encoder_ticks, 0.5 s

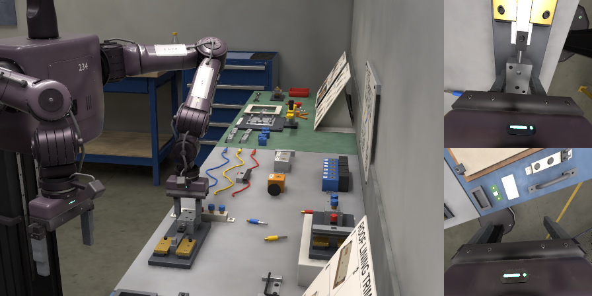R joints -22 121 14 124 -65 17 138, 384 -342 211, 0 0 -100, 0 -100 0, 110. L joints 95 45 -125 121 -60 -13 -94, 347 178 46, 0 0 -100, -97 -24 0, 46. Torso joints 813. Base. Camera 1018 -998 694, -41 86 -31, 90 43 -1
1793,3426,2211,3455,1314,2247,3615,110,3125,2558,624,3430,1363,1897,977,46,813,0,0,2048

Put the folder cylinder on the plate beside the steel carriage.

1792,3426,2211,3454,1314,2247,3614,110,3123,2556,624,3428,1363,1897,977,61,813,0,0,2048
